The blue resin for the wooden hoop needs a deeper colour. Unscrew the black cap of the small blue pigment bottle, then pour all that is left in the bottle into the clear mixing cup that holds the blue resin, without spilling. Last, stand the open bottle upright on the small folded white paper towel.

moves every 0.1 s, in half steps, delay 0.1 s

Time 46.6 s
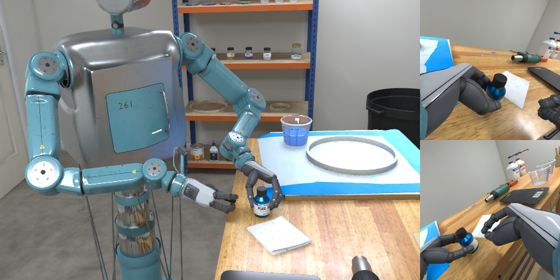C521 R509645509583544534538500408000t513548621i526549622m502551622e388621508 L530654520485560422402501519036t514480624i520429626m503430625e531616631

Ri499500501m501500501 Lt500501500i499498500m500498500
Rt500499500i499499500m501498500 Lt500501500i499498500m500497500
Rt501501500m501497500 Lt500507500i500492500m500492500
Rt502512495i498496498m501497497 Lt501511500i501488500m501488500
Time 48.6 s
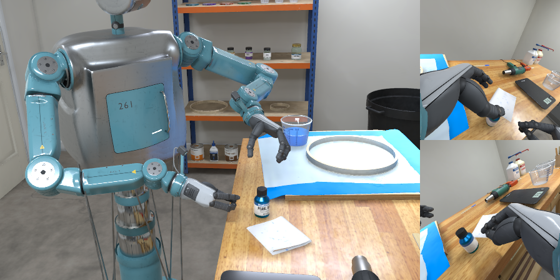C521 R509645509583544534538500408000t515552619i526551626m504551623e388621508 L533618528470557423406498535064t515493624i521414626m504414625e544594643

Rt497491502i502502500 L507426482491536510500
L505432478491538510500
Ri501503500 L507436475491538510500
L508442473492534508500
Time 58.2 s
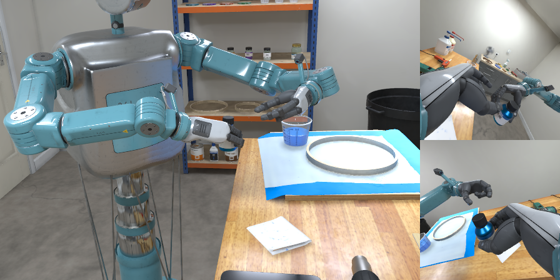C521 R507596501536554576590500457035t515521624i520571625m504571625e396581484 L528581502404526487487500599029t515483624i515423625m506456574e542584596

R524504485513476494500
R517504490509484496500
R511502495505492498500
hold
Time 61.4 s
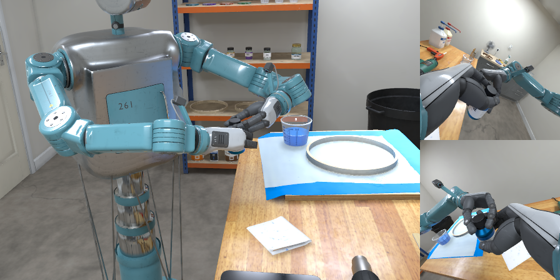C521 R511597498523544587597500475035t514521624i520570625m504571625e411584490 L509587498405528488486496599007t515468625i516436625m506457573e541589598

Li500505500
L493502499i500505500
Lt501490497i501508497
Lt503472489i505524488m500499499
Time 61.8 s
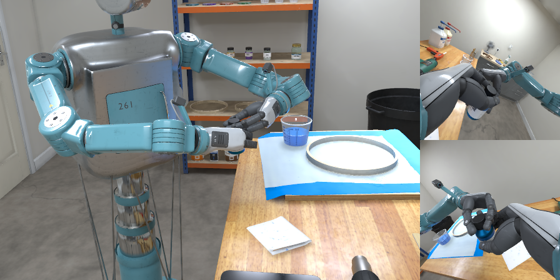C521 R511597498523544587597500475035t513521624i520570625m504571625e411584490 L508587498405528487486496599006t515469625i516440626m506457572e541589598

Lt505458478i508537477m500500497
Lt506456475i509538475m500500497
R502500499t507540484m500485494 Li508534478m500500497
Li507530480m500499498
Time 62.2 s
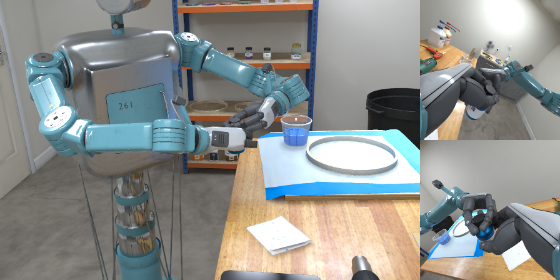C521 R511597498522544587597500475035t513521624i520570625m504571625e411584490 L507587498405528488486496599000t516464623i517448622m506455567e541589598

Lt505459476m500500498
hold
Lm500503507
Lm500499512
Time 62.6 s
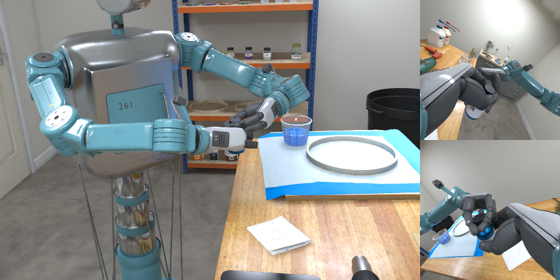C521 R511597498522544587597500476035t514521624i520570625m503571625e412584490 L507587498405528488487495599000t517463622i517449622m506453565e541589598

Lm500498512
Lt505461477m500497513
Lm500497513
Lm499496513
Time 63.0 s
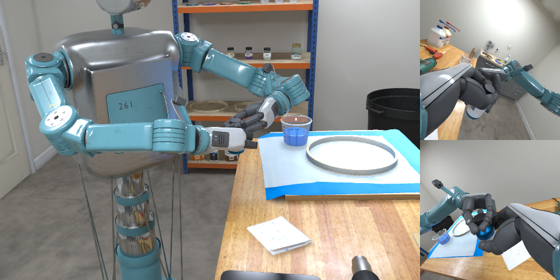C521 R511597498522544587597500475034t515521624i520570625m503571625e412584490 L507587498405528488486495599000t517461622i517446622m507454567e541589598

hold
hold
hold
hold
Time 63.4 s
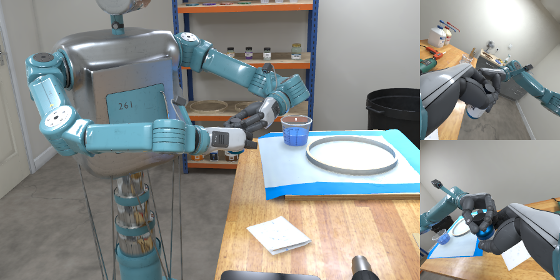C521 R511597498522544587597500475034t515521624i519570625m503570625e412584490 L508587498405528488486495599000t517461622i517445623m506454567e541589598

R501500502500508500500 L497500499500494500500
R499500503500516500500 L497500499500484500500
R497500503501526502500 L497500499498474501500
R495500504501532502500 L498500501497468499500
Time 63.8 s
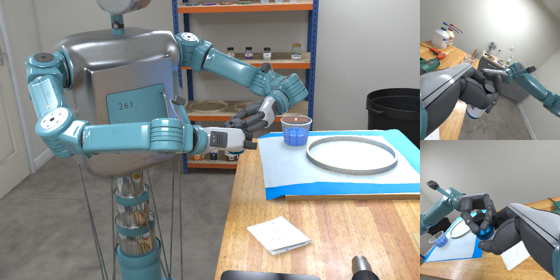C521 R511597498527544586595500470034t515521624i520570625m503570625e408585489 L508587498406529483481495598000t517461622i517445623m506453568e542589600

R496500506501536502500 L498502501499464498500
R497500503503536501500 L497502499497464499500
R496500502503534501500e457466482 L498500501498466501500
R496500502500532500500 L498500501498468501500m500504506
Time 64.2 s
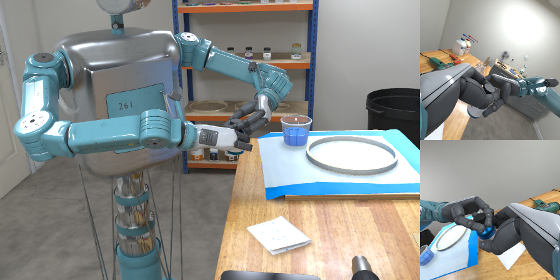C521 R511597498546544577585502448034t513522624i520570625m503572625e397584485 L508588497413530461458497591000t517461622i517445623m506451569e546586609

R495500498500532500500t504537485 L497500503497470499500m500504505e506492519
R495502498503532501500e480470489 L499502503499470498500m500505505
R494500496503532501500t502531488i501483493 L503502503499468498500i506533479m500504506
R495500493502534504500 L505502502499464498500t501463478m500503507
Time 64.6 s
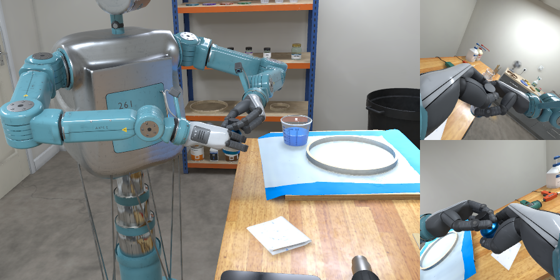C521 R511597500561544566572503431020t516529622i520561623m504566623e392575482 L507587496423530443440499580000t520460622i518445623m506452569e547585612

R494498492501538502500t502530488i500482493m501487496 L508502503499462498500m500502508
R493496490501540502500i499483494m501487496 L511502504501460497500
R492496488501540502500t502524490i498482494 L511502504501460497500e473542484
R493496490501540502500i498480493m500492497 L512504503501460497500
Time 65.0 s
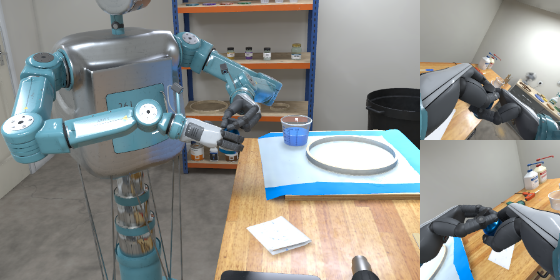C521 R511597500573543552556505417007t516538620i522559622m504561622e391586484 L507587495437528427424501565000t521460622i518445623m506453570e542598611

R493496490500538500500t503522491i498479492m500496499 L514506502501460497500
R493498490500532500500i499478491m500498500 L515506504504466498500
R491498491500526500500e511508506 L517506503504474498500
Re503500501 L517506503
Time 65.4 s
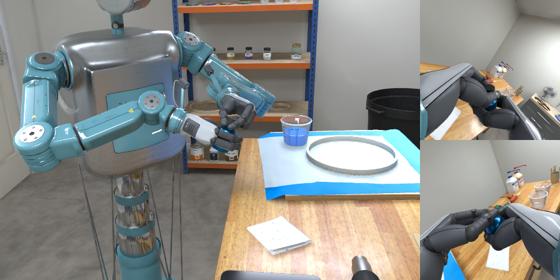C521 R512597500584544532532506406000t515543619i521554622m505552620e396593488 L507587495459528413410502543000t526460622i518446623m506455570e535605605

R491496491498508501500t503520491i497484493m500498500
L518508501
hold
Rt503515494i500488496m500499500
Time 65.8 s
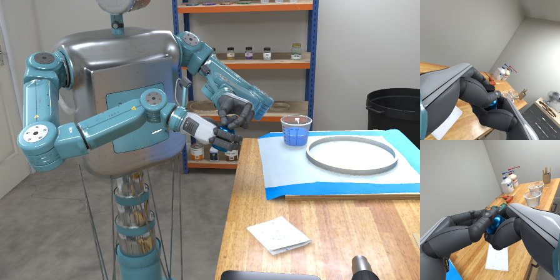C521 R512597500585544528527507404000t514543619i520553621m505551620e397592488 L507587495463527411408502539000t527460622i517446623m506455569e534606604

Rt501505499i501496499m500500499
Rt501500500i501500500m500501500
Rt500499500i501501500m500502500
Rt500500499i501500499m500503500
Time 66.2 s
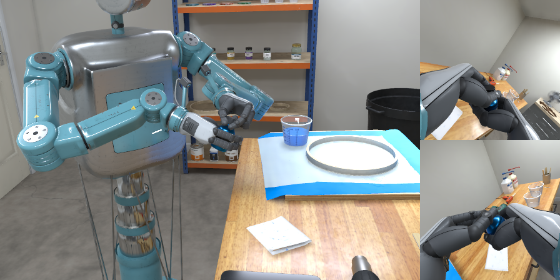C521 R512597500586544527527507404000t514541620i521555622m504551620e397592488 L507587495463528411408502539000t528460622i517447623m506455570e534606604

Rt500500499i501500499m500503500
Rt500494500i500506500m500509502
R495500493t501483503i500517502m500517504
Rt502473503i500526502m500523504
